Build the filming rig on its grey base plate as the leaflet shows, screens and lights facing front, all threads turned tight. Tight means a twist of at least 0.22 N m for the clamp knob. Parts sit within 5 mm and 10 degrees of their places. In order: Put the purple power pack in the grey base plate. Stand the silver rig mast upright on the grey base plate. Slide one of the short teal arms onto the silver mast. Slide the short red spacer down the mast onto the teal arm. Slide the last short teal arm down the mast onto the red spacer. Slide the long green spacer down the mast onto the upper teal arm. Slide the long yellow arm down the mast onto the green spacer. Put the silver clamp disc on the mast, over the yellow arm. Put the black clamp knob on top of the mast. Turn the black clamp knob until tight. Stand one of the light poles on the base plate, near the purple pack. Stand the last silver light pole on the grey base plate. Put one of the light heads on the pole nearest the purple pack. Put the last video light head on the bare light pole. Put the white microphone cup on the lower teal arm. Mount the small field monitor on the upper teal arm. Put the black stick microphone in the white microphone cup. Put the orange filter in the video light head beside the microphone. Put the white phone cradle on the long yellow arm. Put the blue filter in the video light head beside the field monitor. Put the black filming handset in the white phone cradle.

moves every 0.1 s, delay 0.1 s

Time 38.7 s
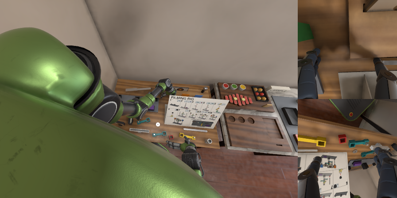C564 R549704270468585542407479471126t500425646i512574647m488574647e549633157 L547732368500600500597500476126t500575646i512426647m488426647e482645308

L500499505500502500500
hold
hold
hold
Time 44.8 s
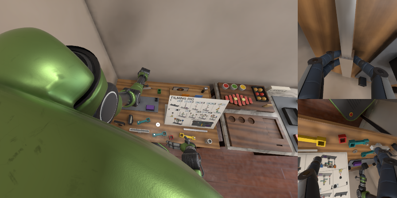C564 R549704269468585542407479471126t500425646i512574647m488574647e550633157 L467729391457589517499518402024t500521644i512479646m488479646e472640324

L520470506504501495500
L530471509506502492500
L542474512508502489500
L551476513509503486500
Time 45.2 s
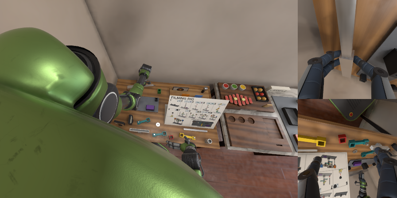C564 R549704270468585542407479471126t500425646i512574647m488574647e550633157 L475720394464591522499523403024t500521644i512479646m488479646e472642319

L557476511509503484500
L559475508509503483500
L559472504509504483500
L559470501508504483500
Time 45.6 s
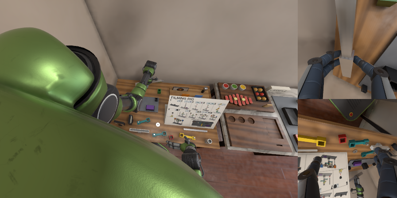C564 R549704270468585542407479471126t500425646i512574647m488574647e549633157 L494712398482593532501533406024t500521644i512479646m488479646e474643317

L558467497507505484500
L557466494506505484500
L556465491505505484500
L554464489504505484500
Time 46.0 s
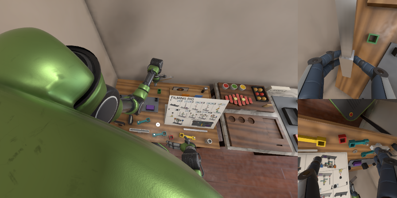C564 R549704270468585542407479471126t500425646i512574647m488574647e550633157 L515701398501592540503540409024t500521644i512479646m488479646e477644313

L553463486504506484500
L553463484503506484500
L553464483502506484500
L552464482501507484500
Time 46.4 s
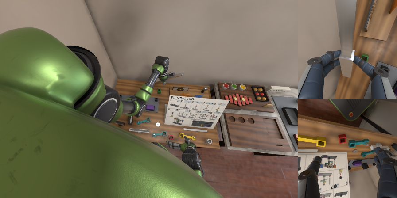C564 R548704270468585542407479471126t500425646i512574647m488574647e549633157 L534689393521588543505543410024t500521644i512479646m488479646e479645311

L550466481501507485500
L546468481500506486500
L539473483500505488500
L530478486500504491500
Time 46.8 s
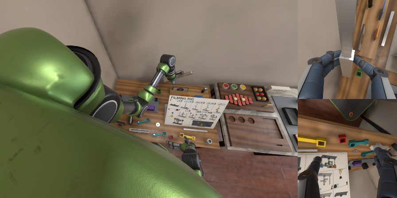C564 R548704270468585542407479471126t500425646i512574647m488574647e549633157 L552677387539582541506543410024t500521644i512479646m488479646e481644310

L518486491500503494500
hold
hold
L499498499
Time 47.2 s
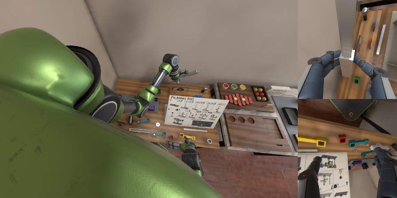C564 R548704270468585542407479471126t500425646i512574647m488574647e549633157 L559673384545580540506542410024t500521644i512479646m488479646e483644310

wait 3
B500500501
B500498507
B500494518
Lt500476490i500521492m500521492 B500490531
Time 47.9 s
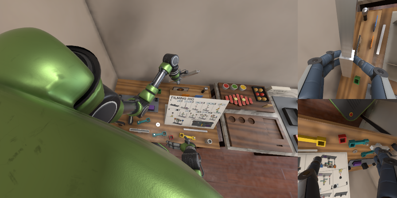C564 R549704270468585542407479471126t500425646i512574647m488574647e549633157 L559673384545580540506542410024t500521644i512479646m488479646e483644310

B500486543
B500482553
B500479561
B500477568
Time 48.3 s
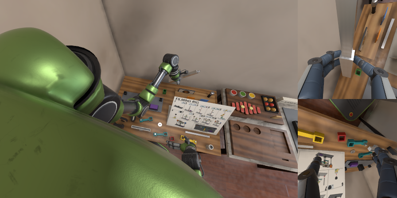C564 R549704269468585542407479471126t500425646i512574647m488574647e550633157 L559673384545580540506542410024t500521645i512480646m488480646e484644310

B500476573
B501476576
B501476575
B501476573
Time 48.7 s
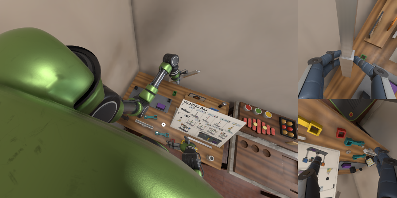C564 R548704270468585542407479471126t500425646i512574647m488574647e549633157 L559673384545580540506542410024t500521645i512480646m488480646e483644311

B500477568
B500480561
B500483552
B500487542
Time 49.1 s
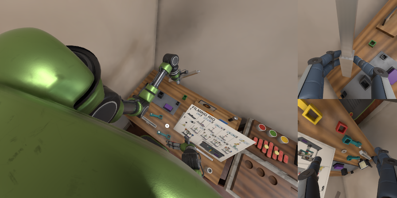C564 R548704270468585542407479471126t500425646i512574647m488574647e549633157 L558673384545580540506542410024t500521645i512480646m488480646e483644310

B500490530
B500494517
B500498508
B498498510
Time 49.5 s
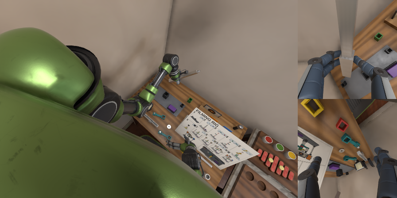C564 R548704270468585542407479471126t500425646i512574647m488574647e549633157 L558673384545580540506542410024t500521645i512480646m488480646e483644310

B495495521
B492490534
B490487546
B488484556
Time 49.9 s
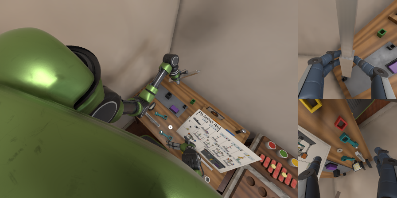C564 R549704269468585542407479471126t500425646i512574647m488574647e550633156 L559673383545580540506542409024t500521645i512480646m488480646e483644309

B487482565
B486480571
B485480574
B485479575
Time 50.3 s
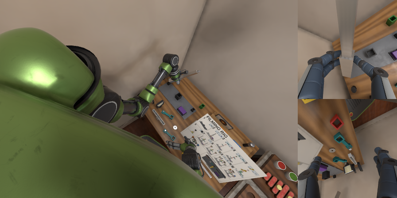C564 R548704270468585542407479471126t500425646i512574647m488574647e552633157 L559673384545580540506542410024t500521645i512480646m488480646e481644309

B485479574
B486480571
B487482566
B488484558
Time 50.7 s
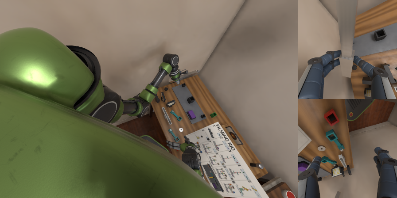C564 R549704270468585542407479471126t500425646i512574647m488574647e550633157 L559673384546580540506542410024t500521645i512480646m488480646e483644310

B490487548
B492490537
B495494526
B498497513
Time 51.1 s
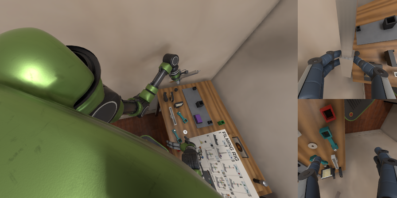C564 R548704270468585542407479471126t500425646i512574647m488574647e549633158 L559673384546580540506542410024t500521645i512480646m488480646e483644311

hold
hold
hold
hold
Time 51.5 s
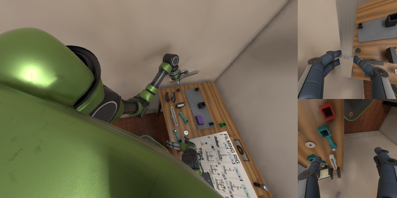C564 R548704270468585542407479471126t500425646i512574647m488574647e549633157 L559673384545580540506542410024t500521645i512480646m488480646e483644310

hold
hold
hold
hold
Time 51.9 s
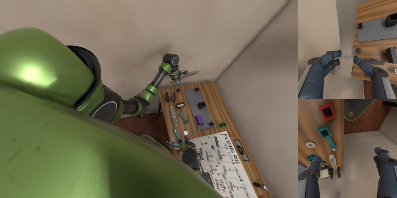C564 R548704270468585542407479471126t500425646i512574647m488574647e549633157 L559673384545580540506542410024t500521645i512480646m488480646e483644310

L509501494499500497500
L519503488498499493500
L532505480497498489500
L541507475496498486500
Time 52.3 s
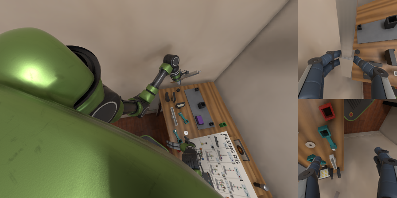C564 R548704270468585542407479471126t500425646i512574647m488574647e549633157 L561674382548579539507541409024t500521645i512480646m488480646e483644309

L548508470495498484500
L552509469495498482500
L555510468495497481500
L555510467494497481500
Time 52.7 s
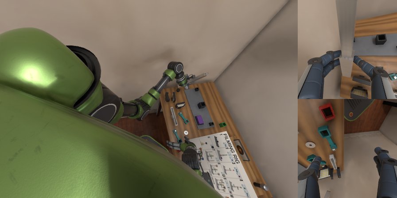C564 R548704270468585542407479471126t500425646i512574647m488574647e549633157 L577677373560571537516534407024t500521645i512480646m488480646e484645306

L555510467494497481500
L555510467494497481500t500477491i500521491m500521491
L555511467495498481500
L554512468495498481500
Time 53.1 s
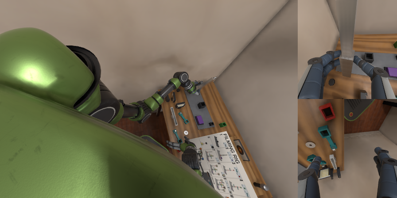C564 R548704270468585542407479471126t500425646i512574647m488574647e549633157 L597681362573559535526523406024t500521645i512480646m488480646e487645303

L547513472495498483500
L539515477496498486500
L527515484497498490500
L517514489499499493500t500475489m500519492
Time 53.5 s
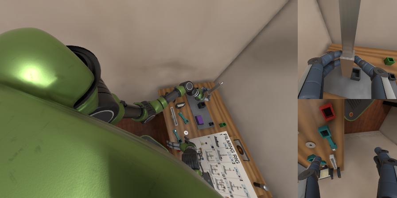C564 R548704270468585542407479471126t500425646i512574647m488574647e549633157 L614685352582546533532511406024t500522645i512481646m488481646e493643302

L508509494
L503505497500500498500
hold
L500499499
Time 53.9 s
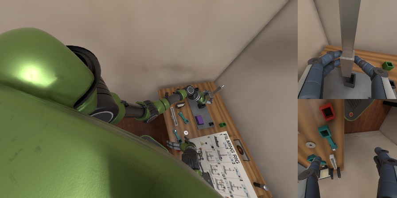C564 R548704270468585542407479471126t500425646i512574647m488574647e549633157 L619690350584542534533508406024t500522645i512481646m488481646e496642302

hold
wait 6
L498498499
hold
hold
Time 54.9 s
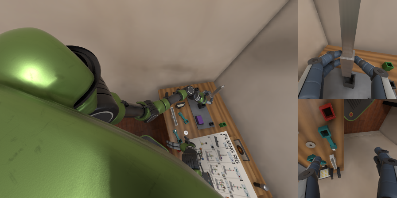C564 R548704270468585542407479471126t500425646i512574647m488574647e549633157 L620690349585541534533508406024t500522645i512481646m488481646e496642302

L498498500
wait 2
L495504495499502500500
L492508491498504499500
L491510490
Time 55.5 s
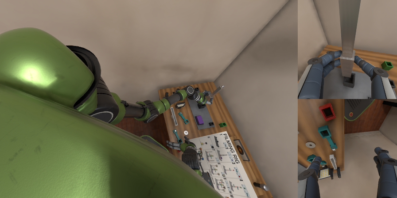C564 R548704270468585542407479471126t500425646i512574647m488574647e549633157 L619691349585542532532508406024t500522645i512481646m488481646e496642302

L493507492499503499500
L496507496
L498507498
L499508500
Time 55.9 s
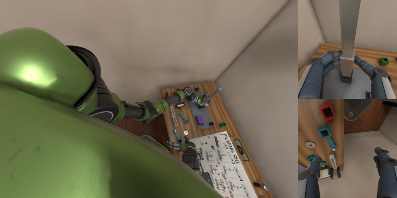C564 R548704270468585542407479471126t500425646i512574647m488574647e549633157 L617694346586541529529506405024t500522645i512481646m488481646e495642302

L499508500
L499505500
L498502499
hold
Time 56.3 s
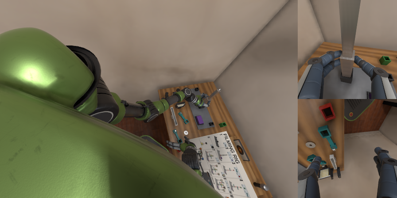C564 R548704270468585542407479471126t500425646i512574647m488574647e549633157 L617697346586541529529506405024t500522645i512481646m488481646e496642303

L498499499
hold
hold
L499511500
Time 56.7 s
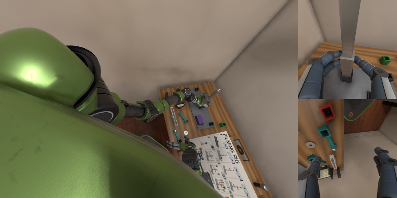C564 R548704270468585542407479471126t500425646i512574647m488574647e549633157 L617697346586541529529506405024t500522645i512481646m488481646e496642303

L499524499
L499531499
L499528499
L499520500
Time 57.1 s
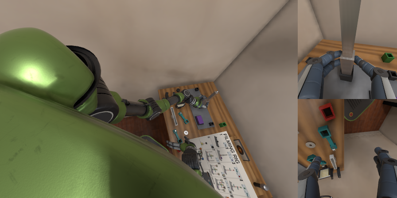C564 R548704270468585542407479471126t500425646i512574647m488574647e549633157 L617705346586541529529506405024t500522645i512481646m488481645e500639305

L498512499
hold
L498501499
hold
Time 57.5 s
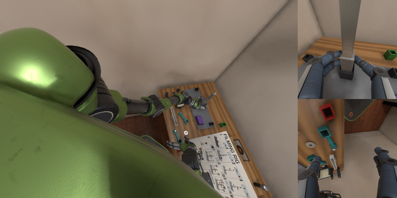C564 R548704270468585542407479471126t500425646i512574647m488574647e549633157 L617709346586541529529506405024t500522645i512481646m488481645e504636308

hold
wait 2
Rt500504500i500496500m500496500 Lt500480493i500515495m500514495
Rt500512500i500488500m500488500 Lt500493498i500505499m500505499
Lt500501500i500499500m500499500
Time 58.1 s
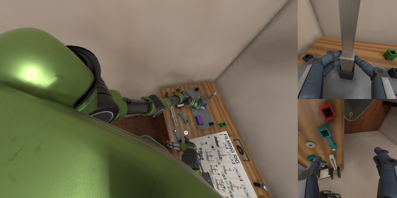C564 R548704270468585542407479471126t500427646i512571647m488571647e549633157 L617709346586541529529506405025t500522645i512480646m488480646e504636308

R500501499500500499500t500511499i500489499m500489499 L498498499t500502500i500498500m500498500
R507507496500499496500t500511499i500490499m500490499 L493496498t500503500i500497500m500497500
R516515493499497492500t500511500i500489500m500489500 L486493496t500504500i500497500m500497500
R525523490498496488500t500512500i500488500m500488500 L477490493t500508500i500492500m500492500
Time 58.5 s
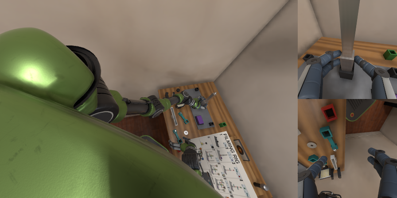C564 R550706269469585542406481471097t500442645i512556646m488556646e549633157 L616709346586541529529506405031t500525645i512477646m488477646e503637307

R530527488498495486500t500513500i500487500m500487500 L470488490500501501500
R528526488498495486500t500502500i500499500m500499500 L462489487501503503500
R524522490499496488500t500508500i500494500m500494500 L456491486501506505500
R516514494499497492500t500503500 L450496485501509508500
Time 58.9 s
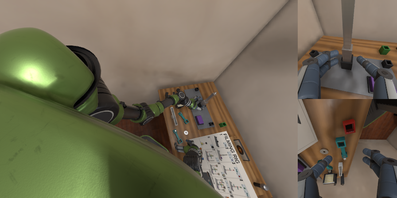C564 R560715265480590538406494465077t500453645i512547647m488547647e540633158 L606705343586543527527507404045t500532645i512470646m488470646e490645300

R510508496500499495500t500505500 L445499486502511511500
Rt500503500 L440501488502512514500
Rt500514498i500490499m500490499 L436502490502512516500
R500500500t500501500i500498500m500498500 L434502493502511518500
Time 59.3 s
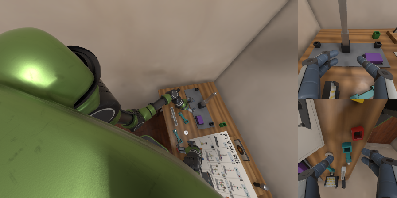C564 R564718264485591538407500464067t500458645i512542647m488542647e535633160 L587705338582554518513512402046t500532645i512470646m488470646e477650293

L433502494502509520500
L433502494502507520500
L434502493501505520500
L435503492501503520500
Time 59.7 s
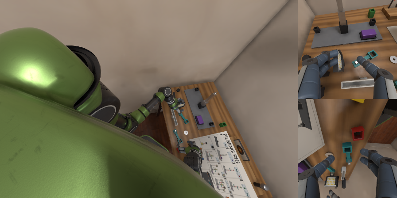C564 R564718264485591538407500464063t500459645i512539646m488539646e536633160 L567706336571569511501515401046t500532645i512470646m488470646e467652286

L436505491500502519500
L438506490500501518500
L443506489500501517500
L451505489500500515500
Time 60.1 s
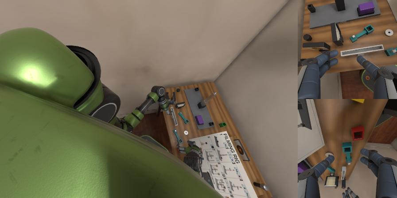C564 R564718264485591538407500464064t500459645i512540646m488540646e536633160 L542708333553584510494516401046t500532645i512470646m488470646e460652279

L461503491500500512500
L476502495
L489501498500500504500
hold
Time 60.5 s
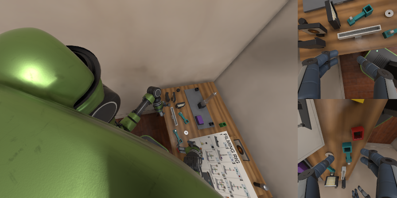C564 R564718264485591538407500464064t500459645i512540646m488540646e536633160 L529709330542590510492515401046t500532645i512470646m488470646e456652273

hold
hold
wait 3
L501500500
hold
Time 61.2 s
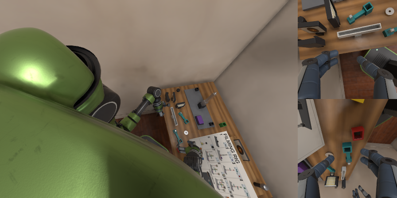C564 R564718264485591538407500464064t500459645i512540646m488540646e536633160 L529710330540591510492515401046t500532645i512470646m488470646e456652273

hold
hold
hold
R497512504t500505500i500495500m500495500
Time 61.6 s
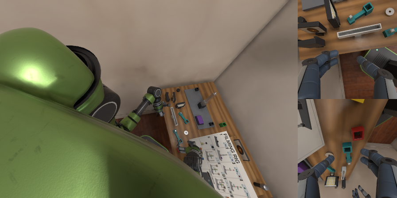C564 R564718264485591538407500464064t500459645i512540646m488540646e536633160 L529710330540591510492515401046t500532645i512470646m488470646e456652273

R495525508
R494532511t500505500i500495500m500495500
R494530511t500505500i500495500m500495500
R495524510t500505500i500495500m500495500
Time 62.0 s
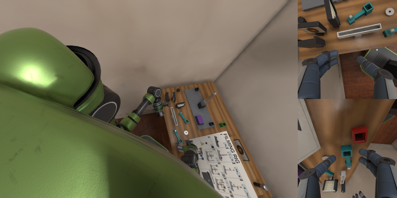C564 R563726267485591538407500464055t500463646i512535647m488535647e540636163 L529710330540591510492515401046t500532645i512470646m488470646e456652273

R496518508t500505500i500495500m500495500
R498511504t500505500i500495500m500495500
R498506502t500505500i500495500m500495500
R499503500t500505500i500495500m500495500
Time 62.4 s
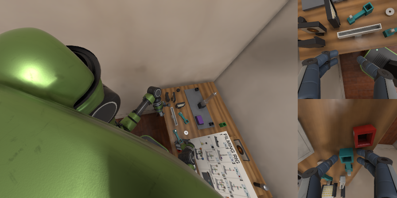C564 R562732269485591538407500464044t500469646i512530647m488530647e544639167 L529710330540591510492515401046t500532645i512470646m488470646e456652273

Rt500505500i500495500m500495500
Rt500505500i500495500m500495500
Rt500505500i500495500m500495500
Rt500505500i500495500m500495500
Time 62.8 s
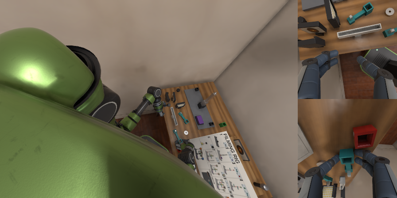C564 R561732270485591538407500464033t500475646i512525647m488524647e544639167 L529710330540591510492515401046t500532645i512470646m488470646e456652273

Rt500505500i500495500m500495500
Rt500505498i500497499m500497499
Rt500514494i500489496m500489496
Rt500523489i500482493m500482493
Rt500526488i500479492m500479492
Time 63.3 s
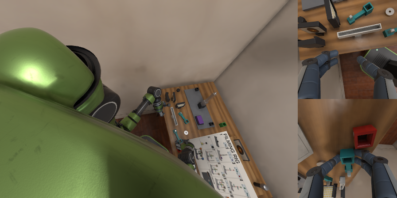C564 R561732270485591538407500464028t500477646i512523647m488522647e544639167 L529710330540591510492515401046t500532645i512470646m488470646e456652273

Rt500519493i500484495m500484495
R500498500t500516494i500485495m500485495
R500492500
R500485500
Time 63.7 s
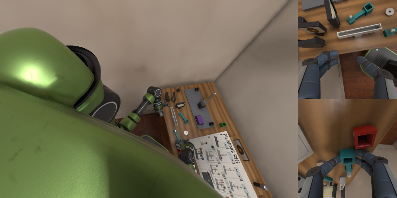C564 R561732270485591538407500464026t500479644i512522646m488522646e544639167 L529710330540591510492515401046t500532645i512470646m488470646e456652273

R501475502500501500500
R503467505
R508460512500501500500
R512456518500501500500t500519493i500483494m500483494
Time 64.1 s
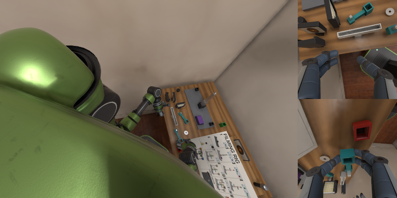C564 R562725270486591538406500465026t500479644i512522646m488522646e544638165 L529710330540591510492515401046t500532645i512470646m488470646e456652273

R518452525500502500500t500521491i500481493m500481493
R521450530t500524490i500479492m500479492
R524449534500502500500
R526449535500502500500t500523490
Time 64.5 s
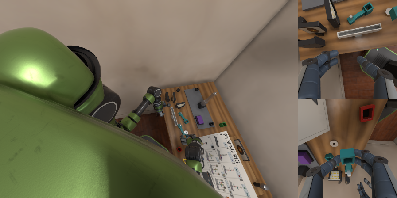C564 R567711277486591538406500466026t500479644i512522646m488522646e539640169 L529710330540591510492515401046t500532645i512470646m488470646e456652273

R528451537500503500500
R529453538500503500500
R530456540500503500500
R531458542500503499500
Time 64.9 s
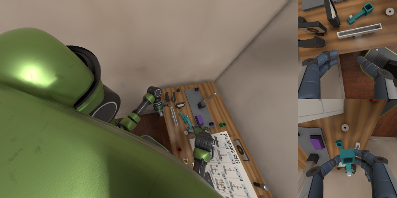C564 R576694289487591538405500469026t500479644i512522646m488522646e539646183 L529710330540591510492515401046t500532645i512470646m488470646e456652273

R532460544500503499500
R532461544500503500500t500518494i500484495m500483494
R532461544500503500500t500516495i500486496m500485495
R533461544500503500500
